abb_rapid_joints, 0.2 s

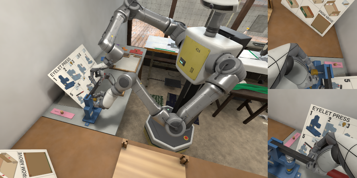R joints 107 42 -109 87 -108 54 -65, 722 -66 179, 14 28 -95, 87 -50 -3, 6, tips 17 40 134, 25 63 135, 7 62 135, -11 47 61. L joints 44 19 -31 104 17 -92 139, 748 65 173, 51 -68 -53, -41 -73 54, 6, tips 16 -35 134, 17 -65 135, 7 -49 67, -11 -47 60. Torso joints 696. Base. Camera 720 559 712, -27 -67 -69, -95 31 7
T_ROB_R: MoveAbsJ [107.0,41.6,-108.9,86.8,-108.3,53.5,-64.6], vmax, fine, tool0;
T_ROB_R: g_MoveTo 6.5;
T_ROB_R: Set_thumb [16.7,39.7,134.2];
T_ROB_R: Set_index [25.1,62.5,135.1];
T_ROB_R: Set_middle [7.4,62.1,134.7];
T_ROB_R: Set_ring [-10.7,46.5,60.5];
T_ROB_L: MoveAbsJ [43.7,18.9,-31.3,103.7,17.0,-92.5,138.9], vmax, fine, tool0;
T_ROB_L: g_MoveTo 6.2;
T_ROB_L: Set_thumb [16.0,-34.8,133.8];
T_ROB_L: Set_index [17.3,-65.3,135.3];
T_ROB_L: Set_middle [7.4,-49.0,67.0];
T_ROB_L: Set_ring [-10.8,-47.2,60.0];
Set_torso [695.9];
Set_base [0.0,0.0,0.0];

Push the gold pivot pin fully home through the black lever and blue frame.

T_ROB_R: MoveAbsJ [107.1,41.7,-108.9,86.9,-108.2,53.5,-64.7], vmax, fine, tool0;
T_ROB_R: g_MoveTo 0.0;
T_ROB_R: Set_thumb [8.8,63.7,124.2];
T_ROB_R: Set_index [23.1,50.5,130.3];
T_ROB_R: Set_middle [6.4,52.0,129.6];
T_ROB_R: Set_ring [-10.7,45.8,60.9];
T_ROB_L: MoveAbsJ [44.2,18.6,-31.4,102.7,16.9,-92.0,138.8], vmax, fine, tool0;
T_ROB_L: g_MoveTo 0.0;
T_ROB_L: Set_thumb [22.0,-46.9,130.6];
T_ROB_L: Set_index [19.1,-52.4,131.0];
T_ROB_L: Set_middle [7.3,-49.0,67.0];
T_ROB_L: Set_ring [-10.8,-47.2,60.1];
